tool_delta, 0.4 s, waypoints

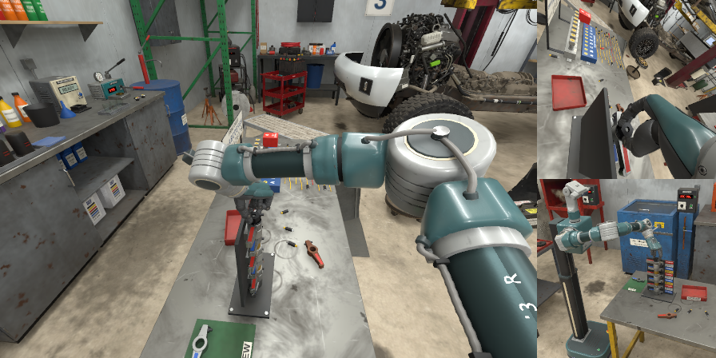R -44 403 451, -1 100 1, 64 0 77, 16, tips 4 32 123, 26 57 124, 11 70 127, -10 43 56, -22 42 50. Base. Camera 1507, 0 55 84, 100 0 0

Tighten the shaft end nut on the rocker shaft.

R493504499500498501508t501495500i500505500m500504499r500500500l501499501 B500500500
